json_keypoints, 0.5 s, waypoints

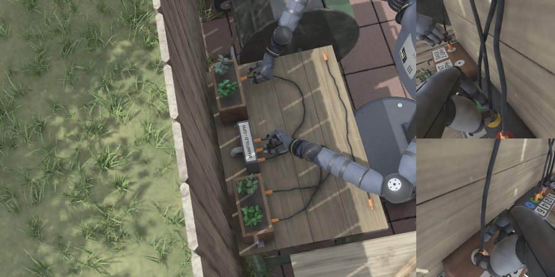R 665 -200 48, 86 -13 -49, -9 91 -41, 11, tips 15 29 124, 15 65 126, 6 44 74, -10 40 66, -21 39 59. L 675 125 48, 87 -3 -49, 14 97 19, 0, tips 18 -36 125, 16 -53 126, 6 -44 71, -10 -41 63, -22 -40 57. Base. Camera 763 846 1894, 6 -40 -91, -97 18 -15
{"right": {"points": [561.1, -184.0, 106.0, 666.1, -213.7, 53.9, 663.3, -186.0, 41.4], "thumb": [14.5, 28.8, 124.4], "index": [14.9, 64.9, 125.7], "middle": [6.4, 43.7, 74.2], "ring": [-10.0, 40.0, 65.7], "little": [-21.4, 38.9, 59.5]}, "left": {"points": [570.3, 128.8, 107.4, 676.2, 134.7, 50.4, 673.3, 115.2, 46.6], "thumb": [17.9, -35.9, 124.6], "index": [16.3, -53.3, 126.0], "middle": [6.4, -43.7, 70.6], "ring": [-9.9, -40.9, 62.7], "little": [-21.7, -40.0, 56.6]}, "base": [0.0, 0.0, 0.000]}

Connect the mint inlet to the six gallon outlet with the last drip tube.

{"right": {"points": [524.5, -203.3, 224.7, 629.7, -233.2, 172.9, 626.8, -205.0, 160.1], "thumb": [14.7, 28.3, 124.3], "index": [14.5, 65.7, 125.7], "middle": [6.4, 44.0, 74.3], "ring": [-10.1, 39.9, 65.8], "little": [-20.5, 38.9, 59.1]}, "left": {"points": [534.9, 150.0, 225.6, 641.9, 161.4, 170.1, 637.3, 130.5, 164.1], "thumb": [14.8, -27.6, 124.5], "index": [15.5, -64.9, 125.5], "middle": [6.3, -43.8, 73.7], "ring": [-9.9, -40.4, 65.8], "little": [-21.6, -38.8, 59.3]}, "base": [-0.3, 0.0, 0.001]}
